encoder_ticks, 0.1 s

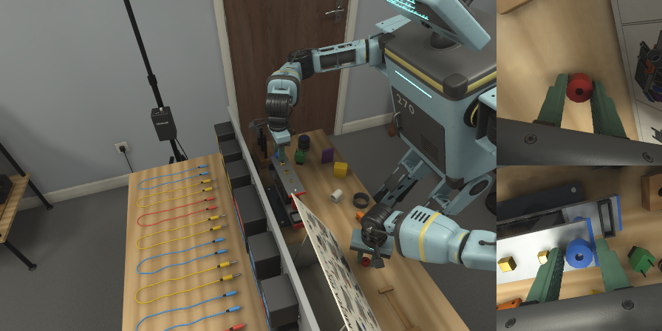R joints 101 25 -82 87 -100 93 61, 535 -113 181, 1 0 -100, 0 -100 0, 37. L joints 90 59 -102 115 66 -68 -63, 388 284 19, 0 0 -100, 82 -57 0, 27. Torso joints 451. Base. Camera 790 719 937, -12 -73 -68, -96 25 -9
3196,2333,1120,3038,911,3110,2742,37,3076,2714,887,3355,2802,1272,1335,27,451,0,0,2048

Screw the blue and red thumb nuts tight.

3196,2333,1120,3038,911,3110,2742,37,3097,2727,903,3381,2824,1243,1342,1,451,0,0,2048
